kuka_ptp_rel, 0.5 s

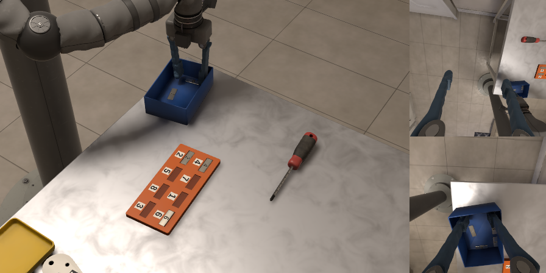R joints 67 -17 -85 69 102 -113 5, 415 223 834, 0 0 -100, 89 45 0, 46. L joints 127 -4 123 79 21 88 110, 540 501 1102, 0 0 -100, 21 -98 0, 124. Camera 1371 -518 1886, -53 44 -73, 65 76 -2

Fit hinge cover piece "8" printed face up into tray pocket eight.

R: PTP_REL {A1 -1.18, A2 -0.46, A3 -0.38, A4 -1.39, A5 -1.68, A6 1.19, A7 -1.33}
R: GRIP(35.7)
